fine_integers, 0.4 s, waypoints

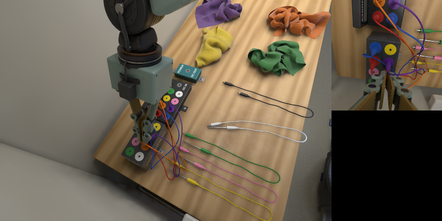R 1034 448 130, -2 40 -92, -100 0 2, 4. Base. Camera 825 552 615, 34 -36 -87, -87 -47 -14
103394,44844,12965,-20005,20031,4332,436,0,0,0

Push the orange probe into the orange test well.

103389,44831,11067,-20052,20095,4271,0,-10,0,-1
